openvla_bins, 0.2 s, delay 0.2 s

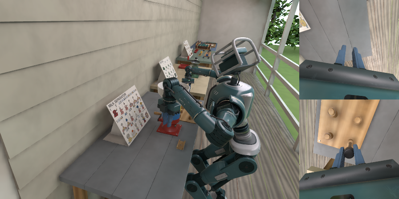R 368 -87 1874, 0 97 24, -98 4 -18, 24. L 88 120 973, -5 91 40, 65 33 -68, 19. Base. Camera 1497, 4 -92 -40

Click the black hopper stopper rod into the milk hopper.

124 104 103 127 135 130 32 128 128 128 128 128 128 44 128 128 128
